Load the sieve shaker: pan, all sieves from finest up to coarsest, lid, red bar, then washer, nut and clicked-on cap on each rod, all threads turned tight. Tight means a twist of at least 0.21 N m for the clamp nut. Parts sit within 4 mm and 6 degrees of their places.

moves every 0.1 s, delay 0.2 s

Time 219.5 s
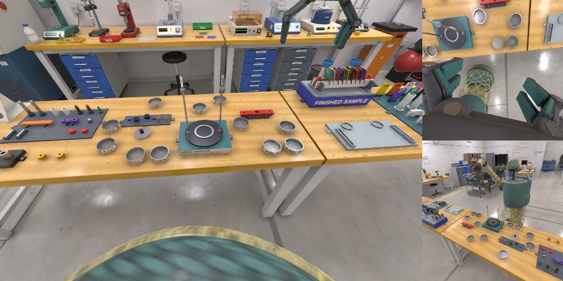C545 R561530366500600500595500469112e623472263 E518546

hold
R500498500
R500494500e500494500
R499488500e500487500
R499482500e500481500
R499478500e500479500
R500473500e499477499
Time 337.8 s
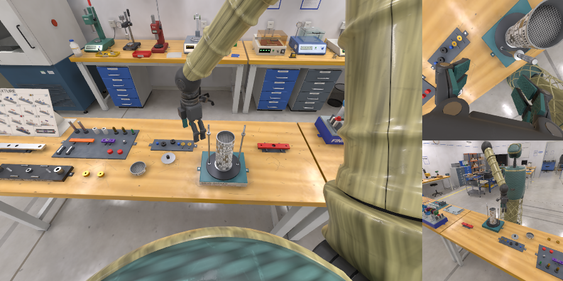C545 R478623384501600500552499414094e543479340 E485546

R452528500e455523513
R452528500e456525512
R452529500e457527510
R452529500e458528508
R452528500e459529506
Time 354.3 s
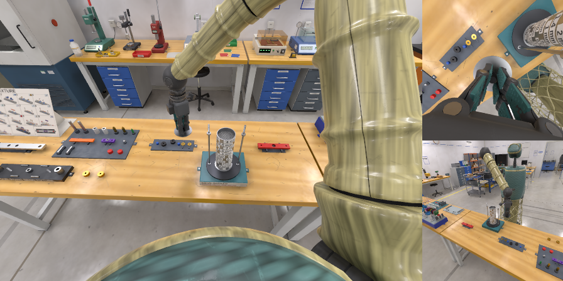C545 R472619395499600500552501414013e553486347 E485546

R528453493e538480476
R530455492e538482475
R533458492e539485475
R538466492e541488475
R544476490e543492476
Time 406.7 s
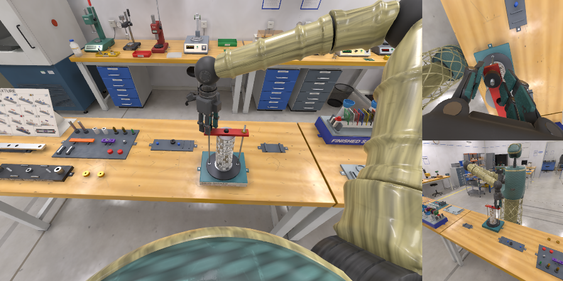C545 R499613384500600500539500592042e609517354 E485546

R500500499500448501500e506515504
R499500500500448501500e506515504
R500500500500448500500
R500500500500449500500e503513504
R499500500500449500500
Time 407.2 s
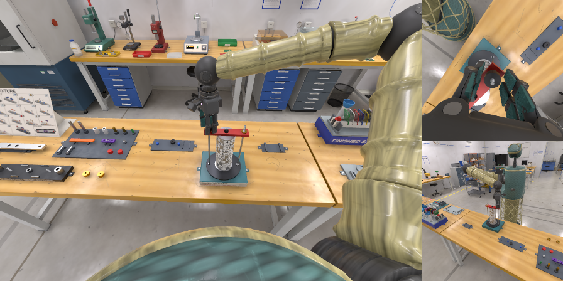C545 R499613384500600500446500584042e612525357 E485546

R499500500500448501500e504513503
R500499499500448501500
R500500499500448500500e504512503
R499500499500449500500
R499500500500449500500e503511503
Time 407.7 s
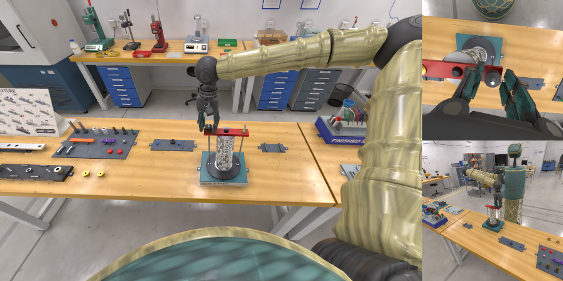C545 R499613384500600500400500504042e614531358 E485546

R499500500500449501500
R500500500500456501500
R500499500500476500500e502505501
hold
R500501499500499500500
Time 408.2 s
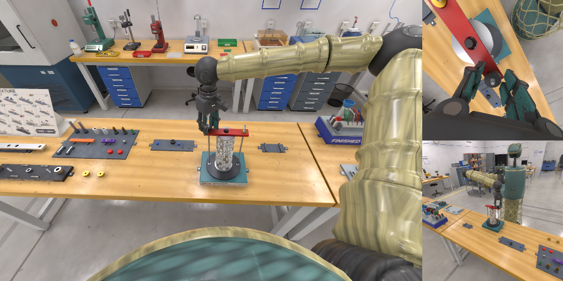C545 R499613384500600500426500433042e615535359 E485546

R500500500500500500473
hold
hold
hold
R500500500500508500500
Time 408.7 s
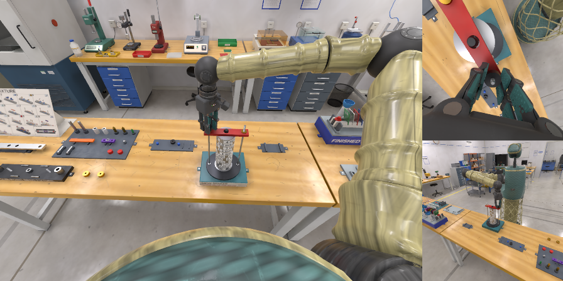C545 R499613384500600500426500432027e615536360 E485546

R500500500500527500500
R500500500500544500500e498492498
R499500500500551500500
R499500500500551499500e498491498
R499500500500551499500
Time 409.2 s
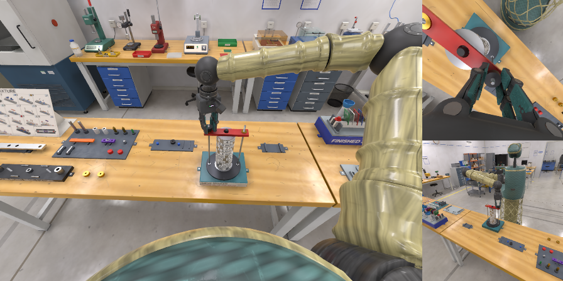C545 R499613384500600500402500481027e614532359 E485546

R499500500500551499500e497491498
R499500500500551499500
R499500500500551499500e495489498
R499501500500552499500
R499501500499554499500e494488498
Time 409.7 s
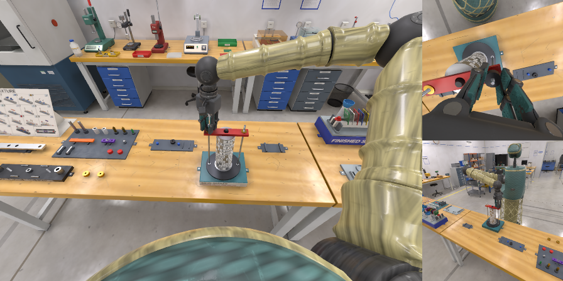C545 R499613384499600500427499569027e613527357 E485546

R499501500499554499500
R499501500499554499500e494487497
R499501500499554499500e493489498
R499501500499554499500
R499501500499554499500e491485497
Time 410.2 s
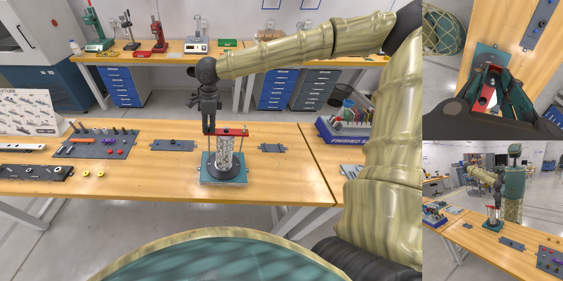C545 R499613384500600501519499598027e610520355 E485546

R499501500499554500500
R499501500499554500500e492485495
R499501500499554500500
R499501500499554500500e491484495
R499501500499554500500
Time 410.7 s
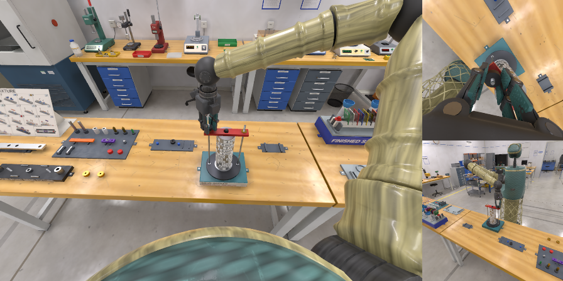C545 R499613384500600501593500537027e605510352 E485546

R499501500499554500500e490483494
R500501500499553500500
R500501500499553500500e487481492
R500501500500554500500e486480492
R500501500500554500500e484479491
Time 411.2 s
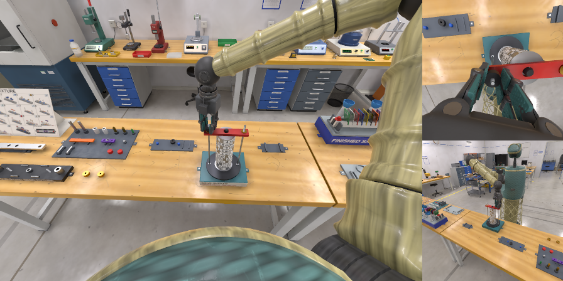C545 R499613384500600500582500443027e599500348 E485546

R500501500500552500500e481478490
R500501500500534500500
hold
R500501500500502500500
hold
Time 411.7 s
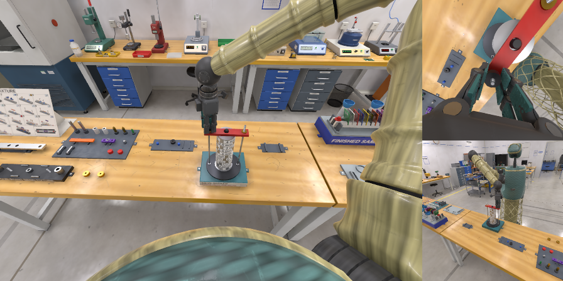C545 R499613384500600500525500403027e593492344 E485546

R500501500500500500515
hold
hold
R499499500
R499499500500497500500
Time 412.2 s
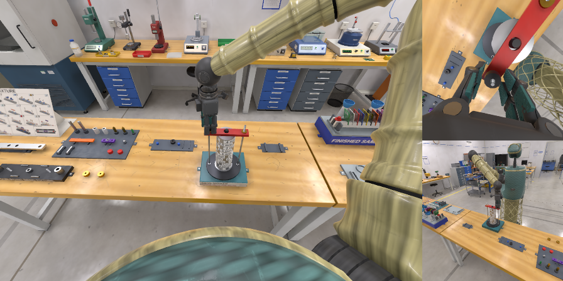C545 R499614384500600500524500403042e592492344 E485546

R499499499500479500500e508511506
R500500500500459500500e516520510
R501500500500448500500e519525511
R500500500500446500500
R499500499500446500500e515523510
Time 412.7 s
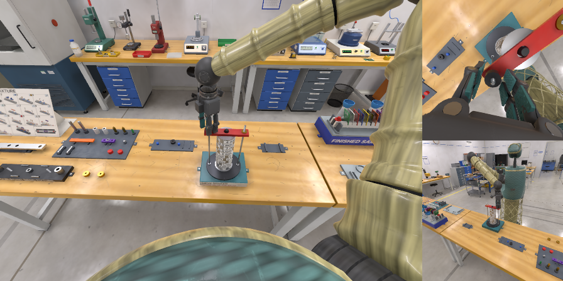C545 R499613384500600500568500427042e598498348 E485546

R499500500500446500500
R500500500500446500500e513522508
R500500500500446500500
R500500500500446500500e511520507
R499500499500446501500
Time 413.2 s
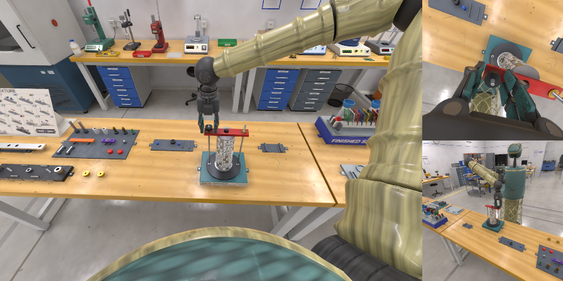C545 R499613384500600500598500519042e605509352 E485546

R499501499500446501500e509519506
R500500500500446500500
R500500500500446500500e507517506
R499499500500446500500
R499501499500447500500e506516505
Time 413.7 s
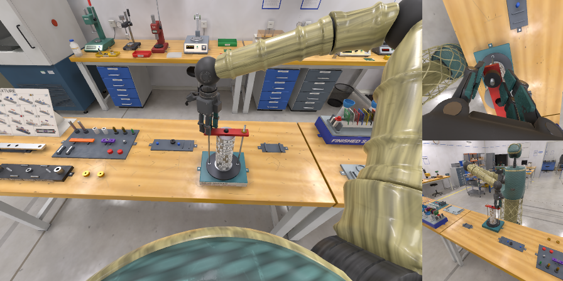C545 R499613384500600500537500593042e609519355 E485546

R500500500500447500500
R500500500500448500500e504514504
R499499500500449501500
R499501499500449501500e505513503
R500500499500449500500
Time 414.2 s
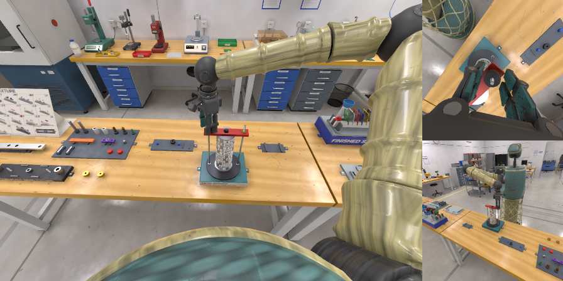C545 R499613384500600500444500583042e612526357 E485546

R500500499500448500500e504512503
R499499500500448500500
R500500500500448500500e504512503
R500500500500449501500
R500500500500449501500e503511502
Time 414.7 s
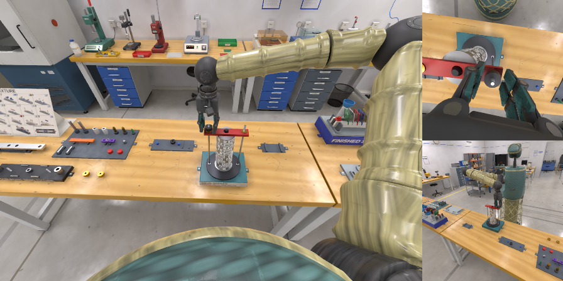C545 R499613384500600500400500501042e614532359 E485546

R499500500500448500500
R499500499500456500500e502509502
R499500499500476500500
hold
hold
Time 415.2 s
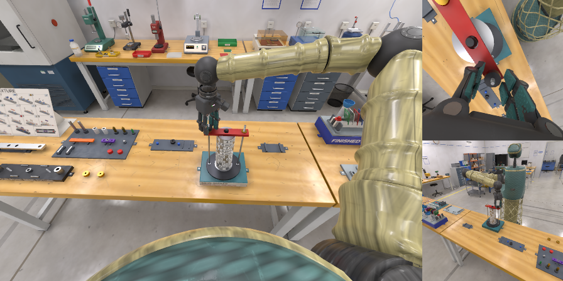C545 R499613384500600500429500430042e615536360 E485546

R500499500500501500473
hold
hold
hold
R499500500
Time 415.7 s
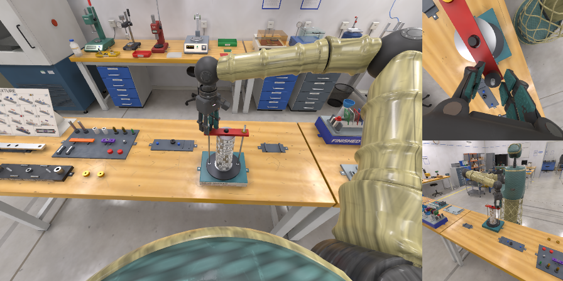C545 R499613384500600500429500430042e615536360 E485546

hold
hold
hold
R499500500500508500500
R499500500500527500500
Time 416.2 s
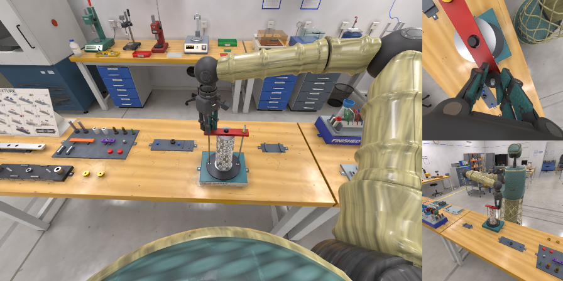C545 R499613384500600500428500430026e615536360 E485546

R499500500500544500500e499492498
R499500500500551500500e500493498
R500500500500551500500
R500500500500551499500e497491498
R499500500500551499500
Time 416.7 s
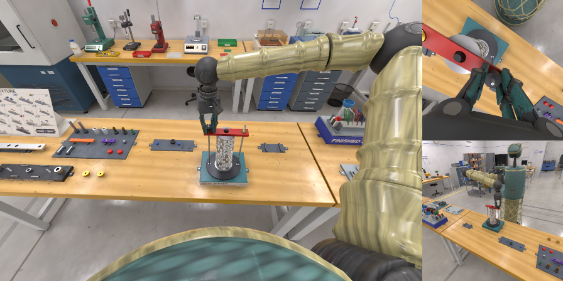C545 R499613384500600500400500497026e614532358 E485546

R499500500500551499500e496489498
R499500500500551499500
R499500500500552499500e496489498
R500500500500553499500
R500500500499554499500e495487497
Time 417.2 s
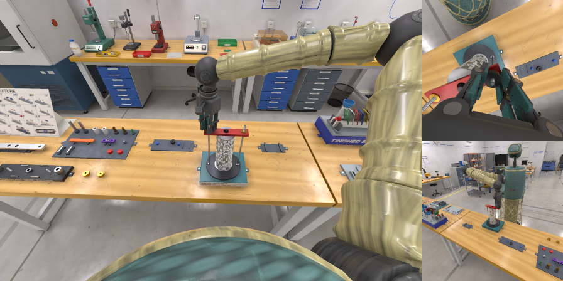C545 R499613384499600500440499580026e613526357 E485546

R500500500499554499500e493489498
R499500500499554499500
R499500500499554499500e492486497
R499500500499554499500
R500500500499554500500e493486496
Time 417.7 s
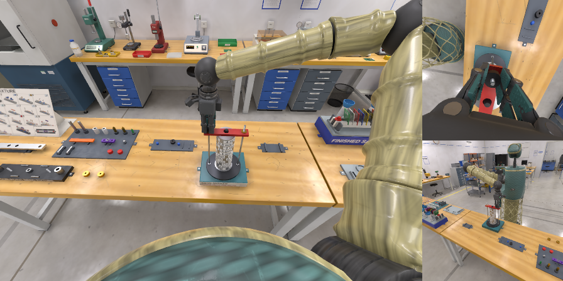C545 R499613384500600501534499594026e610519355 E485546

R500500500499554500500e493486496
R500500500499554500500e491486496
R500500500499555500500
R499500500499554500500e490483494
R499500500499554500500
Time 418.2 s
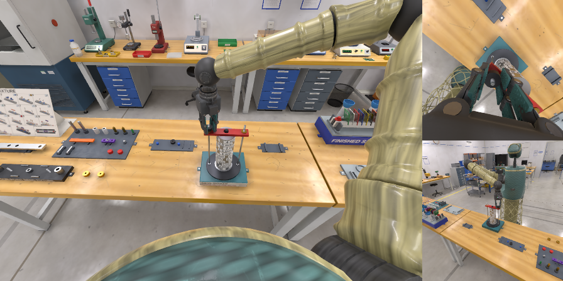C545 R499614384500600501598500521026e605510352 E485546

R499500500499554500500e489482494
R499500500499554500500
R499500500499554500500e487481492
R499500500500554500500
R499500500500551500500e484480491
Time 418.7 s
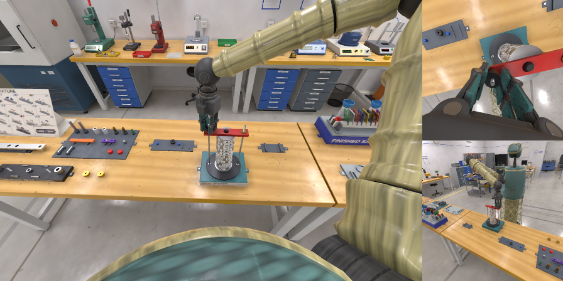C545 R499614384500600500570500429026e598499348 E485546

R499500500500533500500
R499500500500513500500
hold
hold
R499500500500499500516
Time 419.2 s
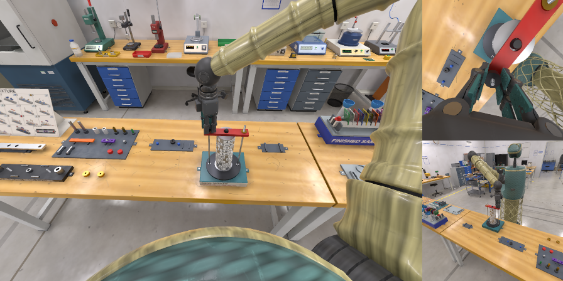C545 R499614384500600500527500404026e593493345 E485546

hold
hold
hold
R500500500500498500500
R500500500500480500500
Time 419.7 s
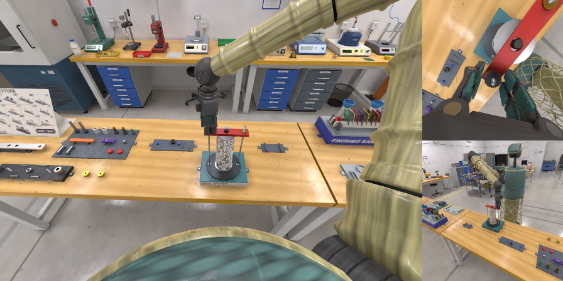C545 R499614384500600500528500404042e594493345 E485546

R500500500500459500500e515519509
R500500499500448500500e519525511
R500500500500446500500
R500500500500446500500e515523509
R499500499500446500500
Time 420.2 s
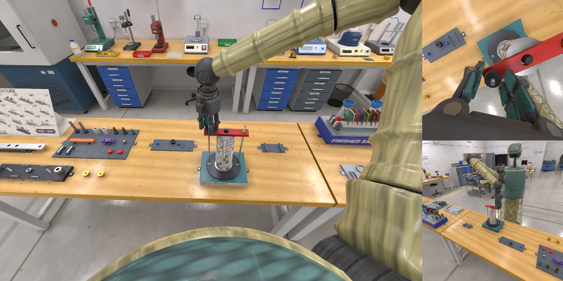C545 R499614384500600500584500445042e600502349 E485546

R500500499500446500500e513522508
R500500500500446500500
R500501500499446500500e510519507
R499500500500446500500
R499500500500446501500e509517505
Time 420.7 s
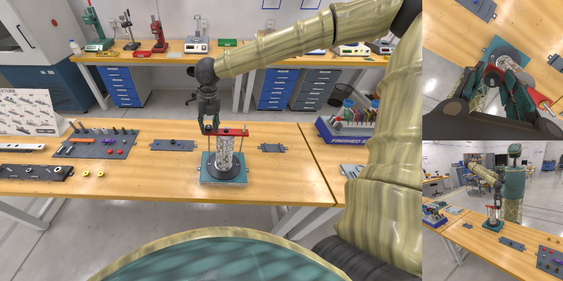C545 R499614384500600500591500541042e606513353 E485546

R499500499500446501500e510518505
R500500500500446500500e506518506
R500500500500446500500
R499500500500447500500e505514504
R499500499500448500500
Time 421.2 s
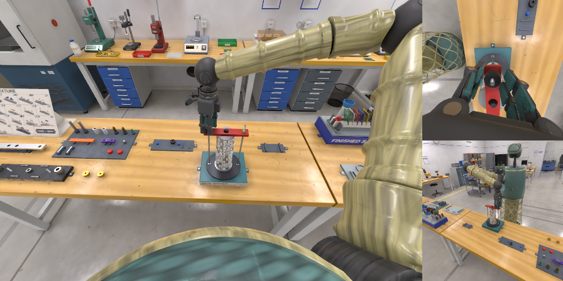C545 R499614384500600500514500599042e610521356 E485546

R500500499500448500500e505514504
R500500500500448501500
R500500500500448501500e505513503
R500500500500448500500
R499500499500448500500e503511503
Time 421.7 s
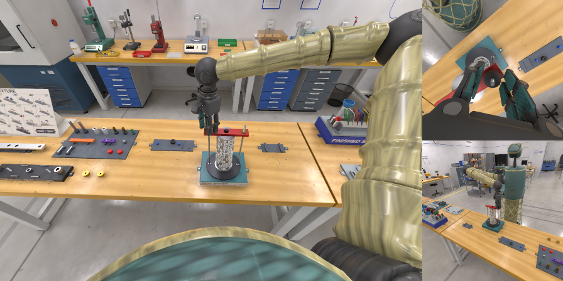C545 R499614384500600500427500568042e613528358 E485546

R499500499500449500500
R500500500500449501500e503511502
R500499500500448501500
R500500500500448500500e503511503
R499500500500448500500
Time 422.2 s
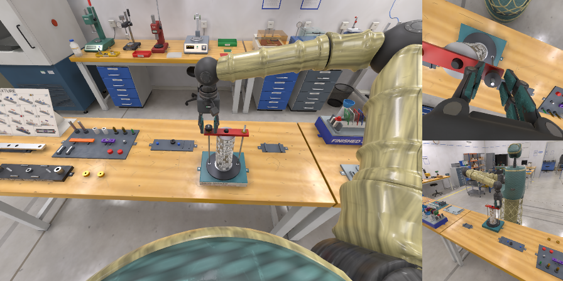C545 R499614384500600500402500479042e614533359 E485546

R499500500500457500500e502509502
R499500499500477500500
R500500499500493500500
hold
R499500500500500500473
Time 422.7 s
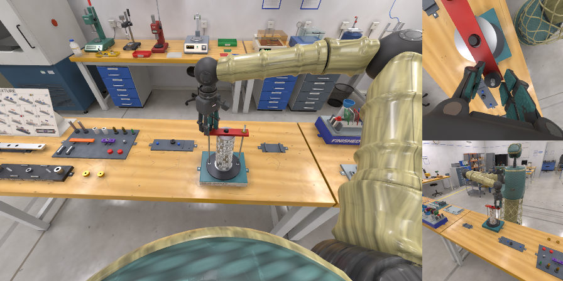C545 R499614384500600500431500427042e615537360 E485546

hold
hold
hold
hold
hold
